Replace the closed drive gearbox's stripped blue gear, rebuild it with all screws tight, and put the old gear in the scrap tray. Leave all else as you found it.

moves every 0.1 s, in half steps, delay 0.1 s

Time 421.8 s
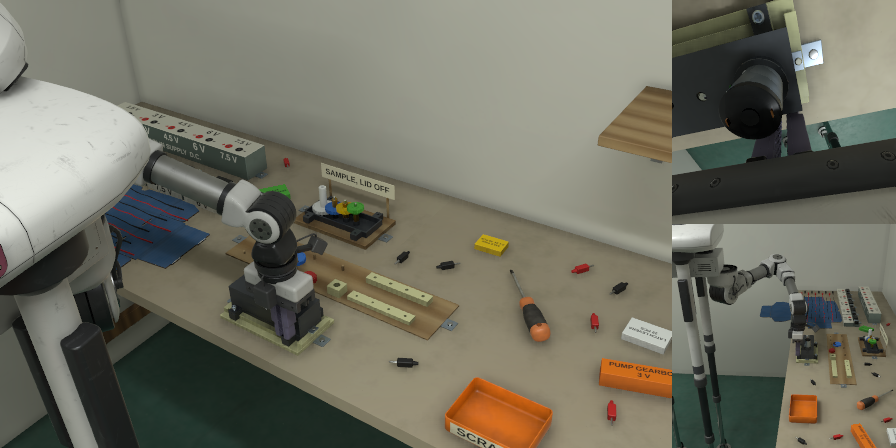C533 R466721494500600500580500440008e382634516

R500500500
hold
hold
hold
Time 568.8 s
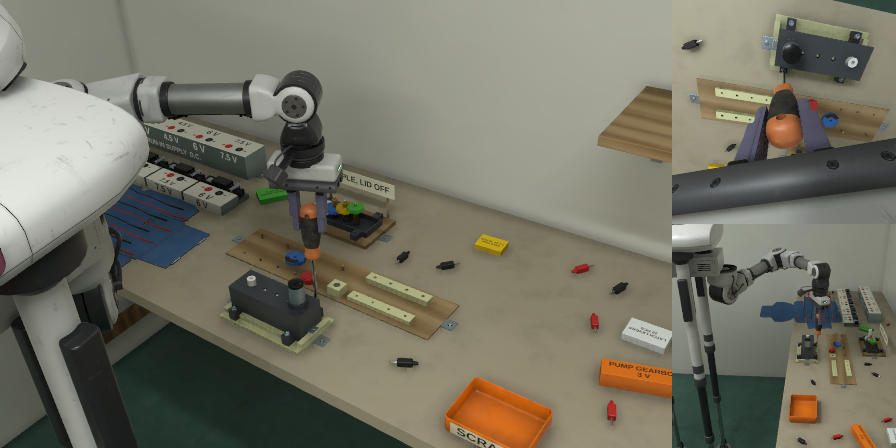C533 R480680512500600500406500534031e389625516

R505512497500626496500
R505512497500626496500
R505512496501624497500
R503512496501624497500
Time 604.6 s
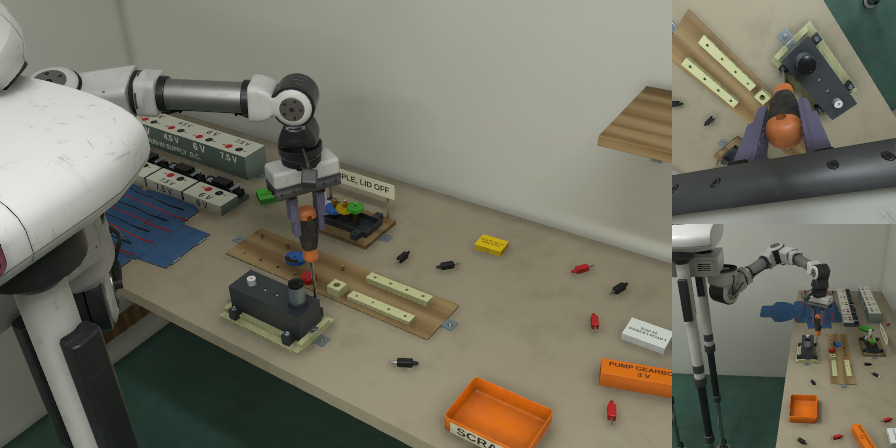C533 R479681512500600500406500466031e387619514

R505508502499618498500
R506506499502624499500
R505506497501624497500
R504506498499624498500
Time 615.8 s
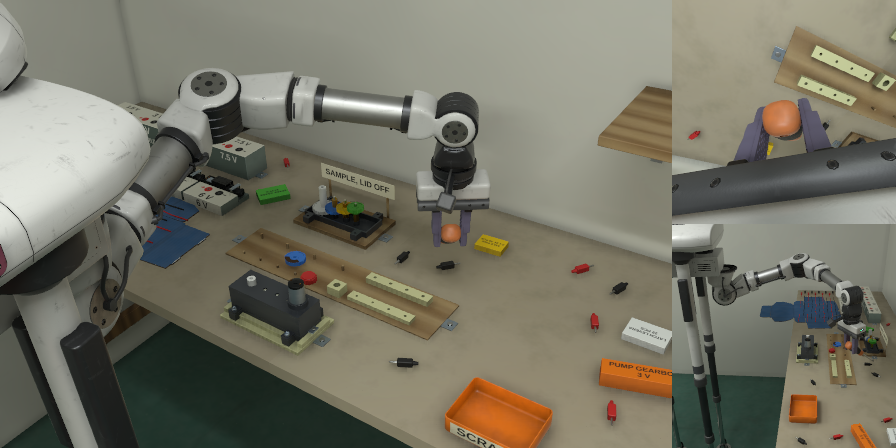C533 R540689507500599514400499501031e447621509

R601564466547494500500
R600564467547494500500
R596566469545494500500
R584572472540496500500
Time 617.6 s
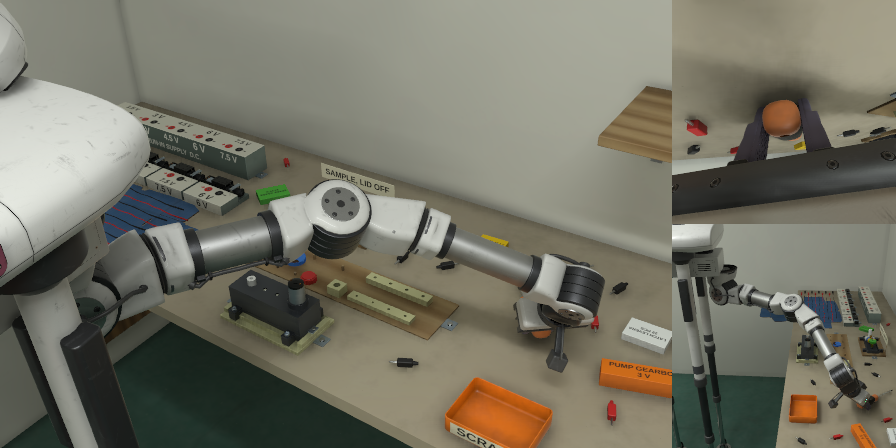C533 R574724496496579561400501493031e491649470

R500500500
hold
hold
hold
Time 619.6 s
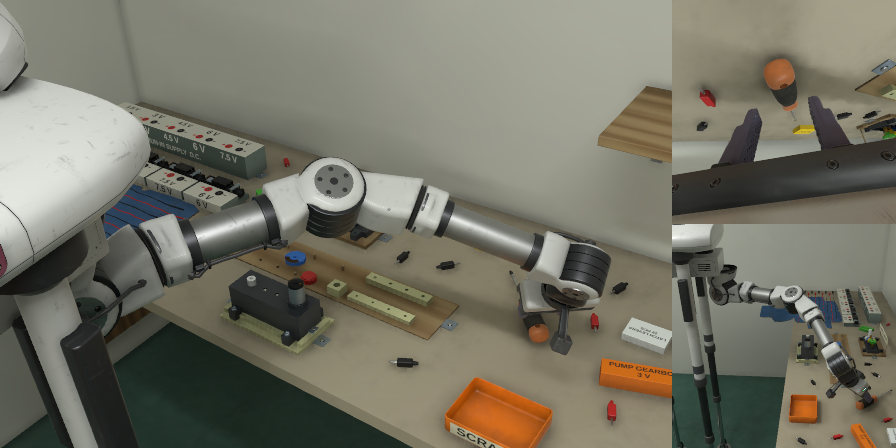C533 R573711493497579561400501495052e489640473

R451486526489536501496
R428494540483552502500
R411498546479566503496
R399498549478572506500
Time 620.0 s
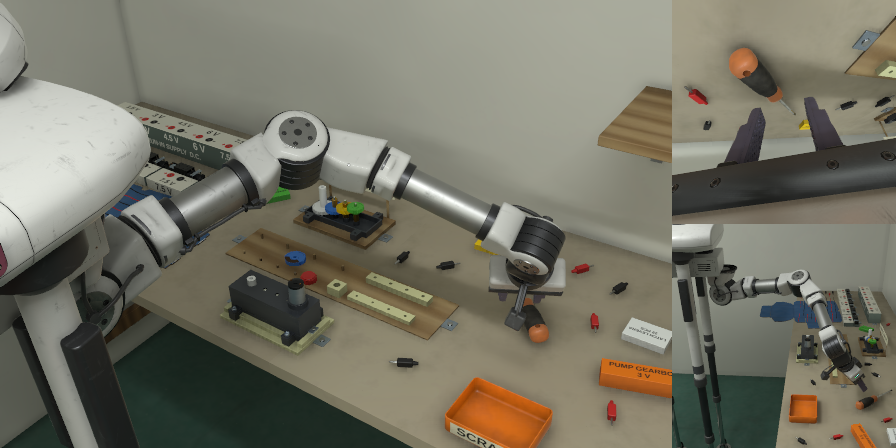C533 R563708498511583554402500521044e475628491

R396500546480572510500
R396504546481572511500
R394510547482572513500
R395512549486572516500
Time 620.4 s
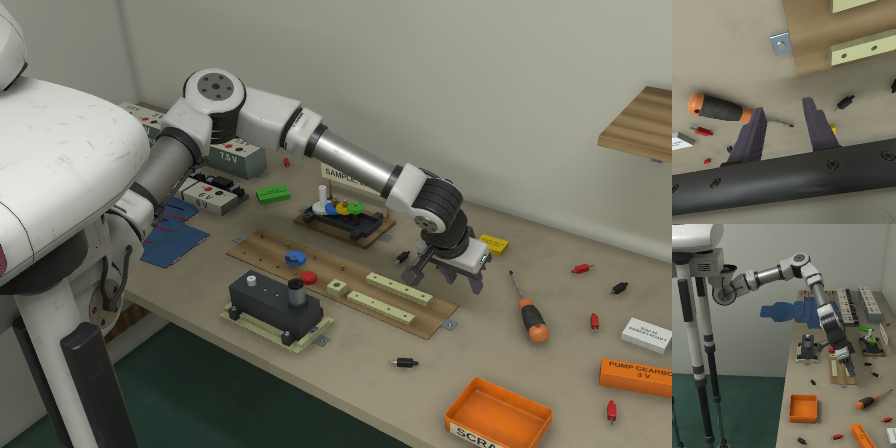C533 R541708508528591532426499567040e444621510

R393516550488572517500
R393520550491570518500
R391520551494572519500
R389518552496572520500
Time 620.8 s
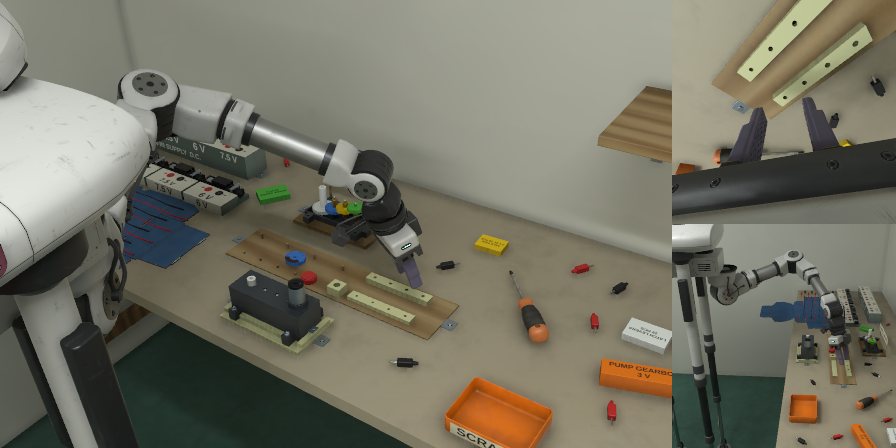C533 R515712519525597507474499597040e413625519

R388518553499572521500
R389518554503572521500
R392520553505570520500
R401518548506564517500
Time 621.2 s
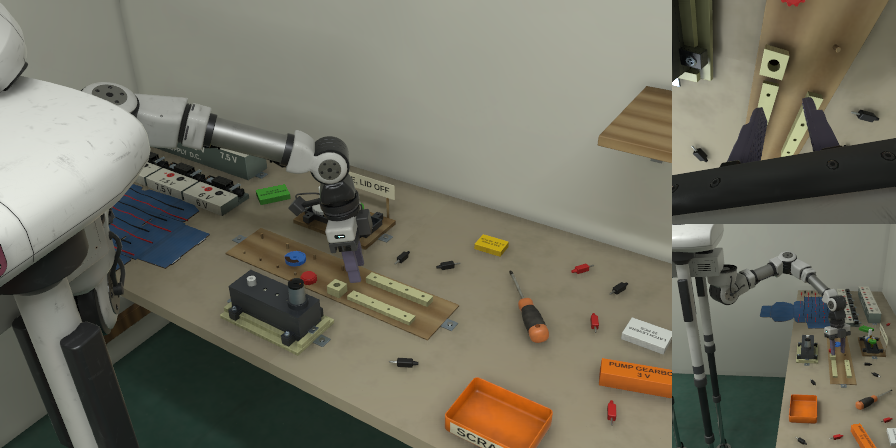C533 R494715529513599498519499598040e402628519

R416514543507554514500
R440510532505540511500
R461506521504524507500
R483502511502512504500
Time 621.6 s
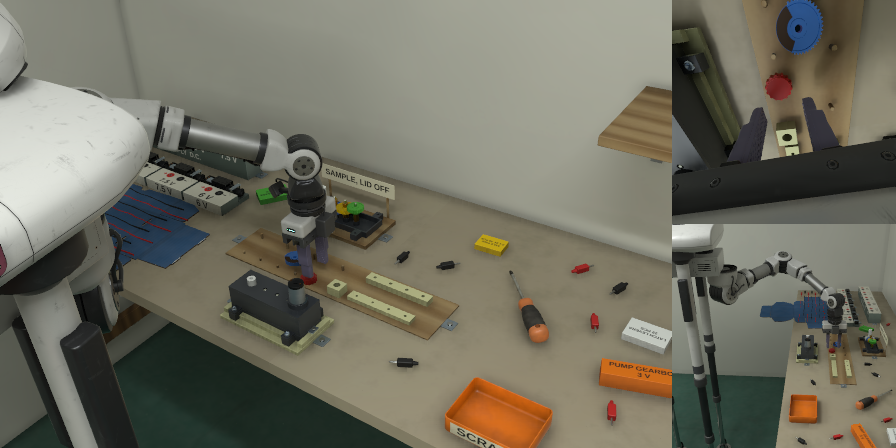C533 R477719538502600499555500583040e393629518

hold
hold
R500500500
R500504500
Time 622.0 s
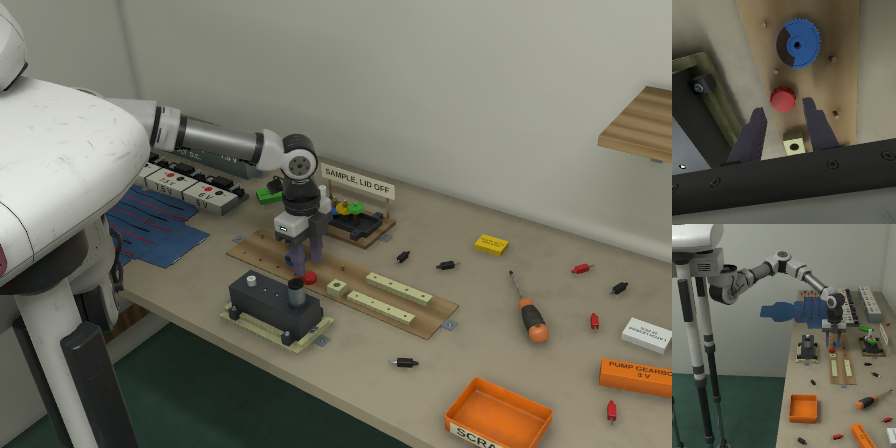C533 R474719539500600500560500580040e392629518

R498512501
R498522501
R498526501
R497526499
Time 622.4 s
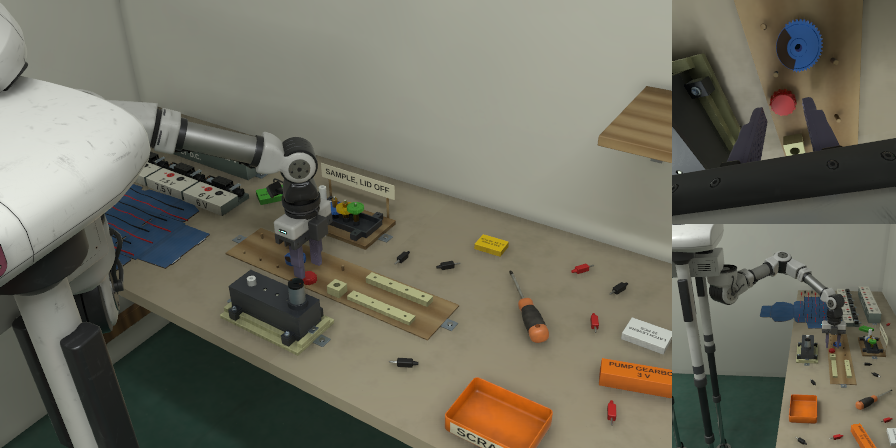C533 R474721539500600500560500580040e392630518

R499524498
R500518500
R500510500
hold
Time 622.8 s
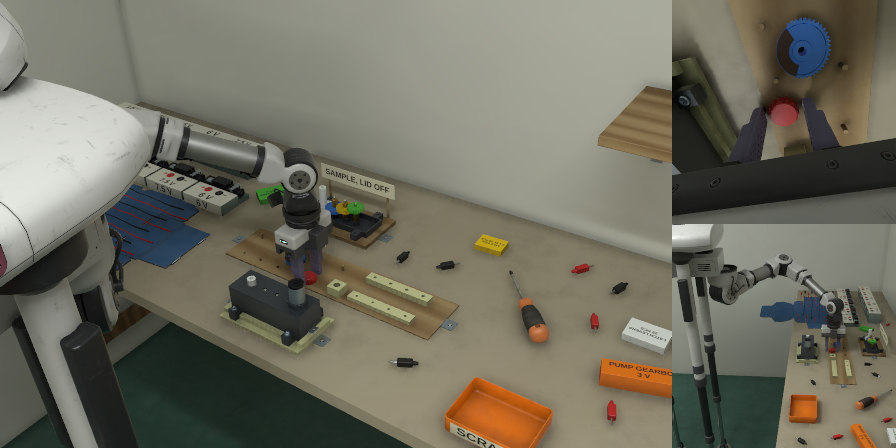C533 R474726539500600500560500580040e393633519

hold
R500500500500500500460
hold
hold
hold
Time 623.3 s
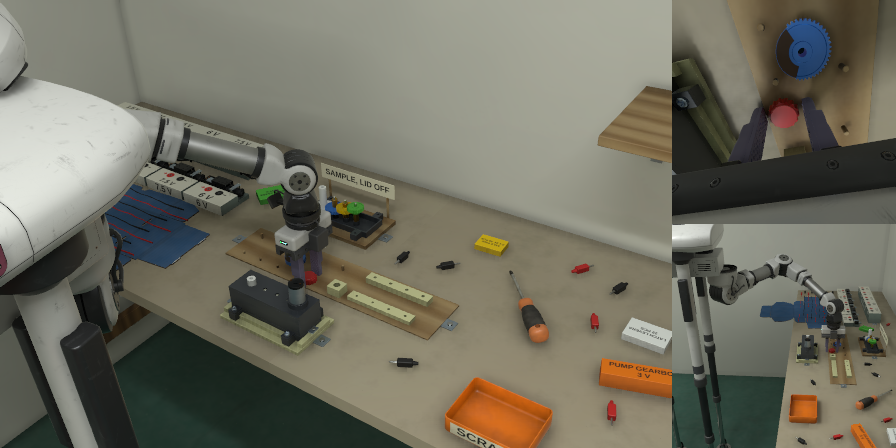C533 R474726539500600500560500580032e393633519

hold
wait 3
R500484500
R498468501
R495456498
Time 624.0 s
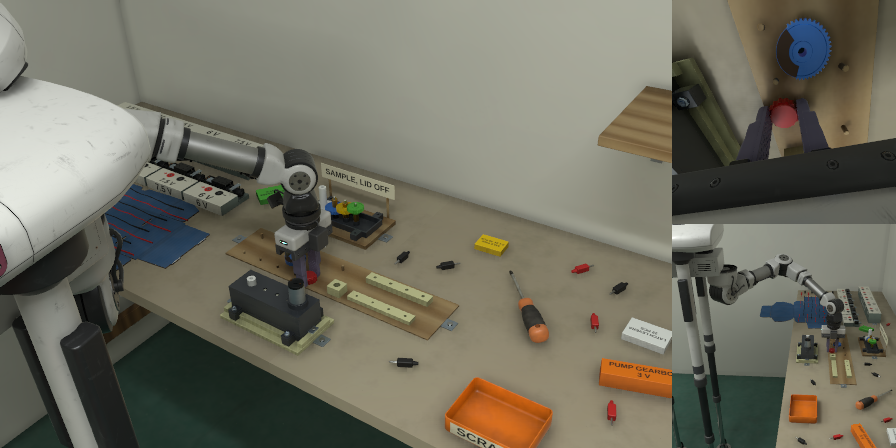C533 R474725539500600500560500580028e392632518

R490450494
R472446480
R452444470
R432442457
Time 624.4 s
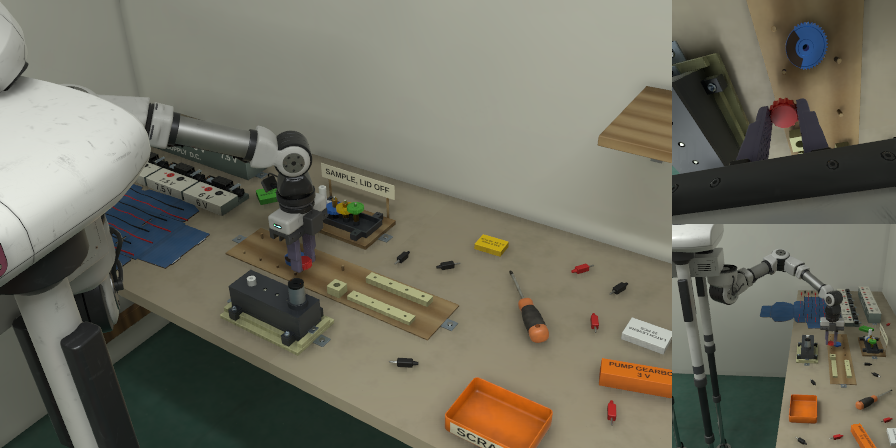C533 R471715537500600500560500580028e388626516

R423444451e414470460
R422460449e411488459
R428482453e423494462
R447494464500500500500e441508471
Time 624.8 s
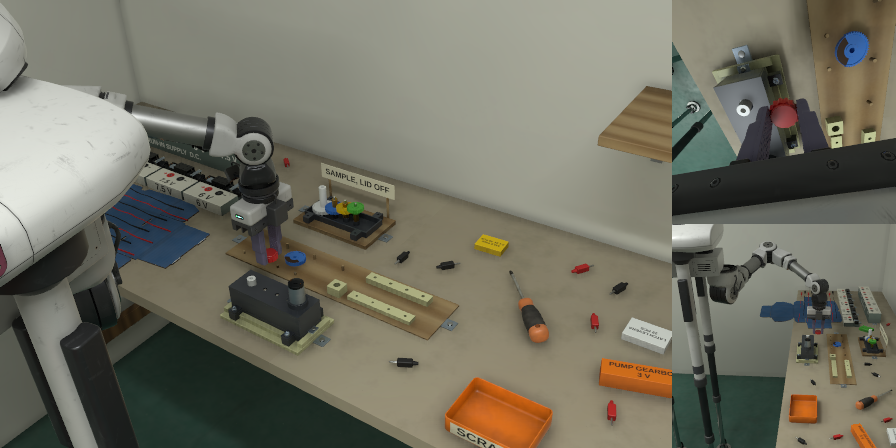C533 R456704527500600500560500580028e371619508

R464498477e458524483
R481502489e477524494
Re493512499
R500500500
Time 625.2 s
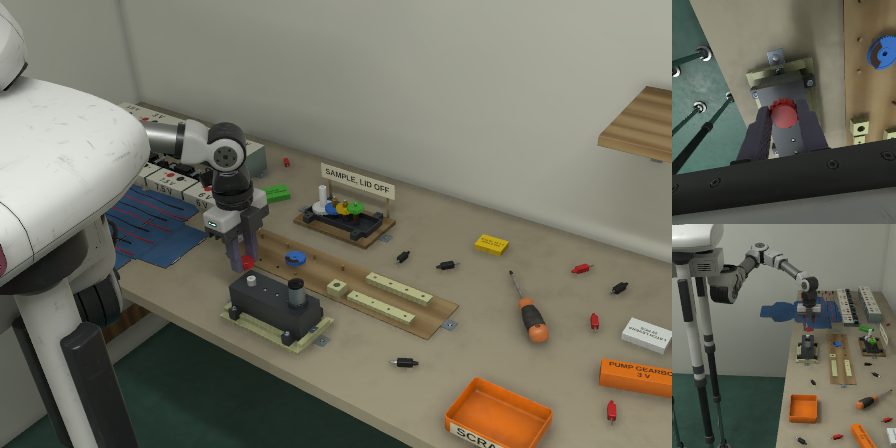C533 R447704522500600500560500580028e361622503

hold
R500500500
R503504496
R505506496
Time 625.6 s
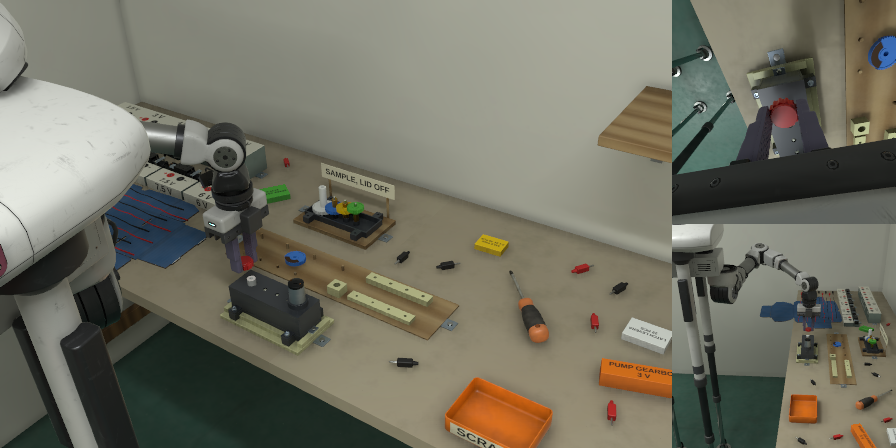C533 R447704522500600500560500580028e361622503

R506508495
R505508493
R505508493
R505508493
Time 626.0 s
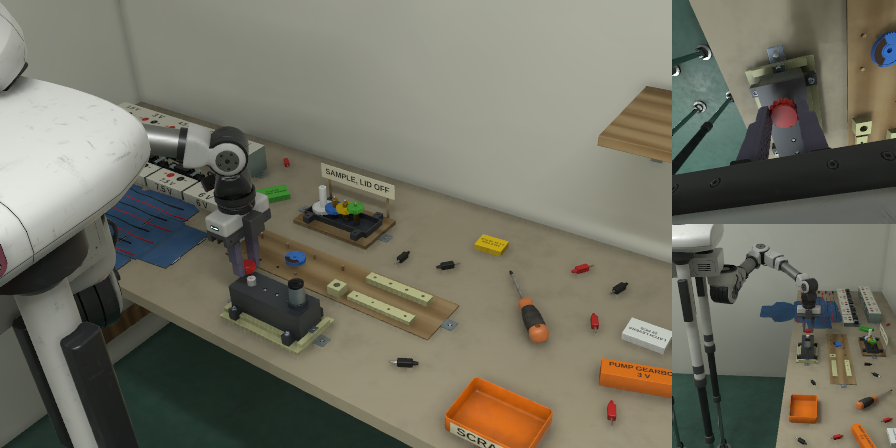C533 R448705521500600500560500580028e362623504

R506508495
R506510495
R503510496
R501512497
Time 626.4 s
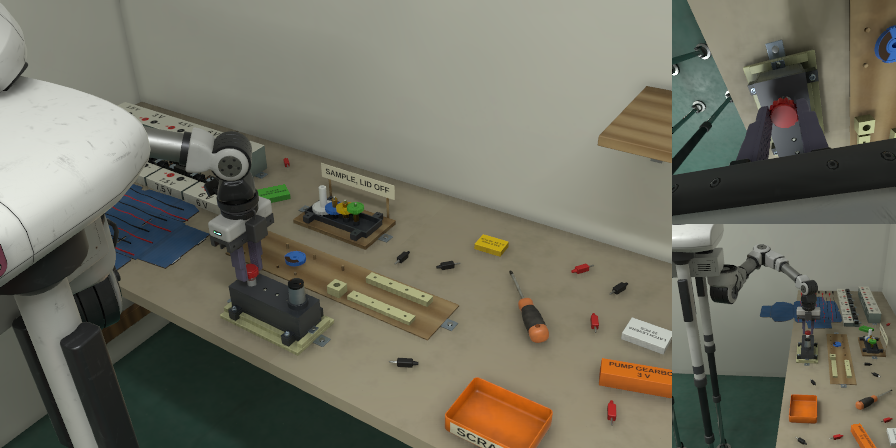C533 R450707519500600500560500580028e363623505

R500512500
R500512500
R501510502
R500512500
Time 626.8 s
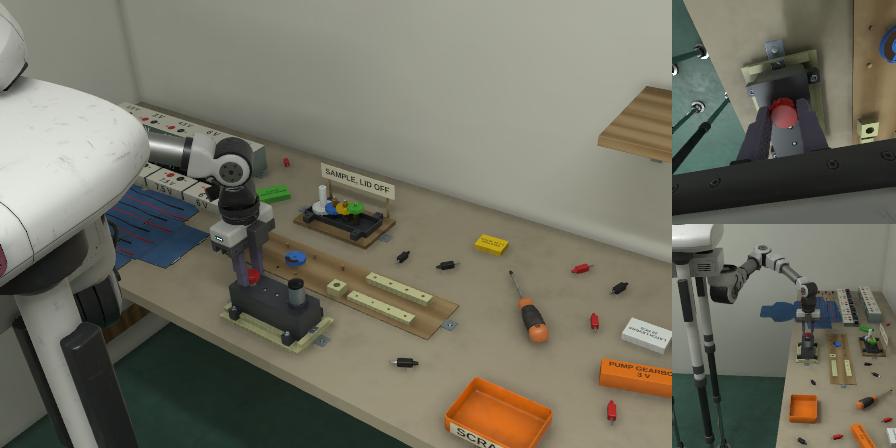C533 R450709519500600500560500580028e364625506

R500516500
R500520500
R500522500
R499526498
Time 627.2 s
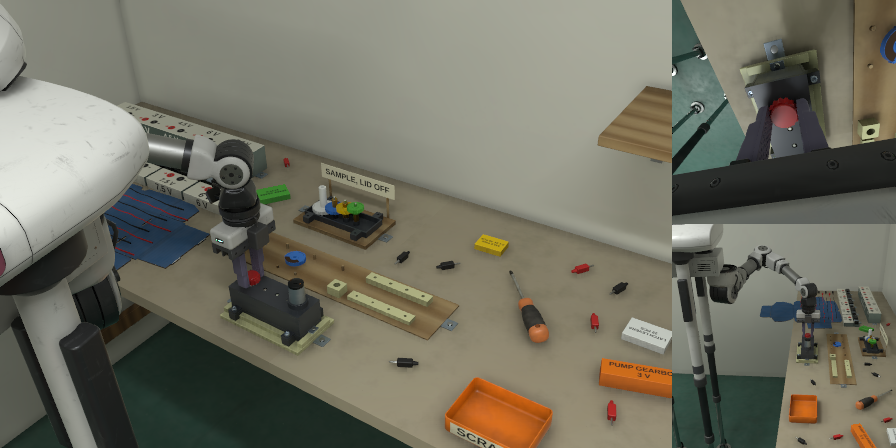C533 R450710519500600501560499580028e364625506

R499530498
R500532500
R500532500
hold
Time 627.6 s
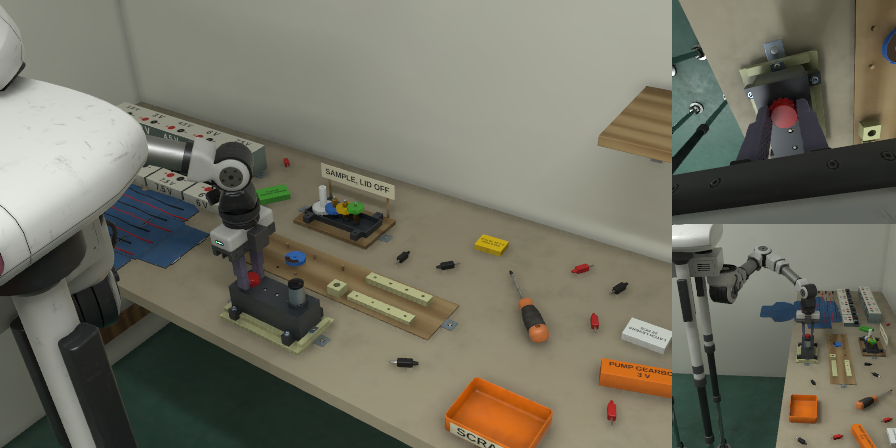C533 R450712519500600501560499580029e364626506

R500520500
R500514500
R500510500
R499506498
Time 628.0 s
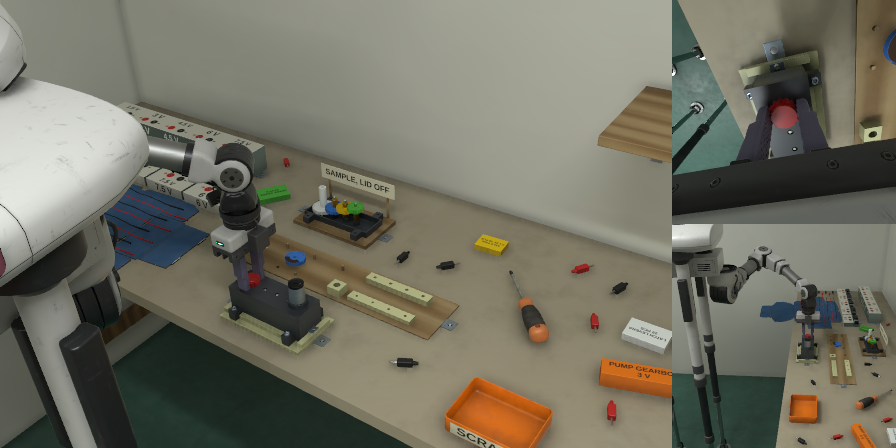C533 R450712519500600500560499580028e364626506

R499502498
R500498500
hold
hold
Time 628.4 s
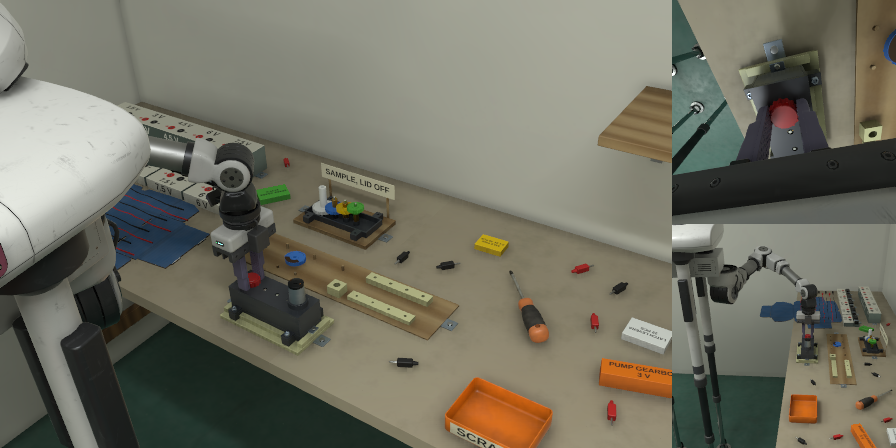C533 R450712519500600500560500580028e364626506

hold
R500500500500500500512
hold
hold
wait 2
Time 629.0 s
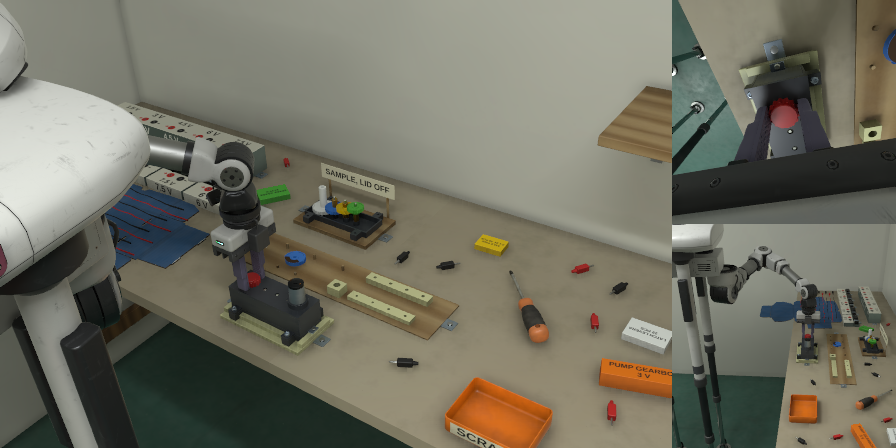C533 R450711519500600500560500580038e364626506

hold
R500498500500500500512
R500486500
R500468500
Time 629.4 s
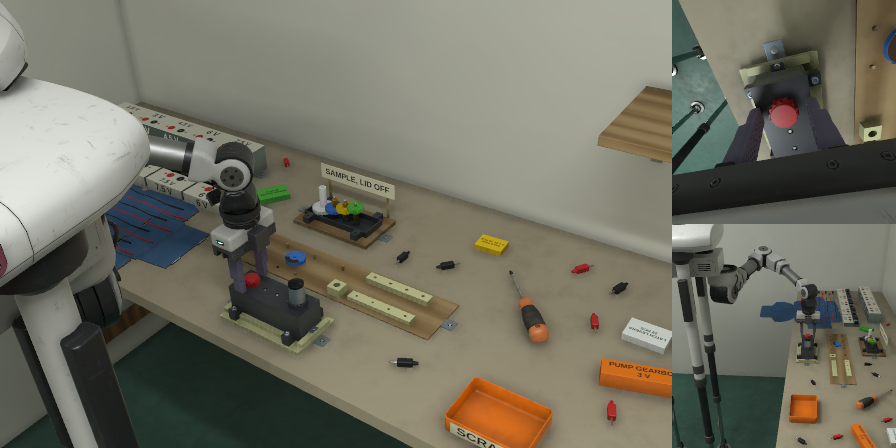C533 R450711519500600500560500580052e364626506

R504460509
R511462522
R524478549
R536496574
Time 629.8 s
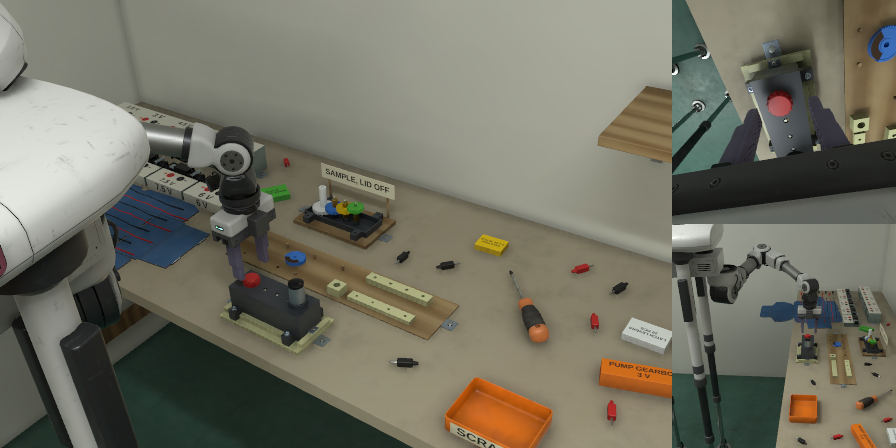C533 R451704521500600500560500580052e364622505

R546522591
R549546596
R546560591
R541564580
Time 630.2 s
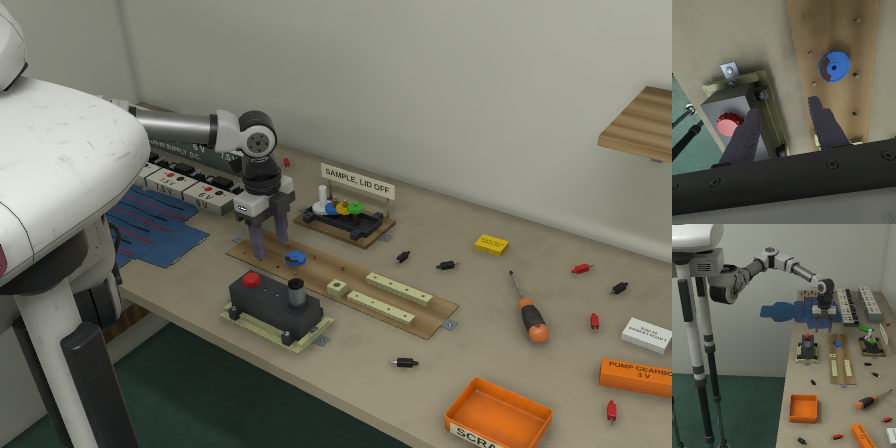C533 R460707539500600500560500580052e375628512

R531552558
R519536540
R511518522
R504508509500500500500
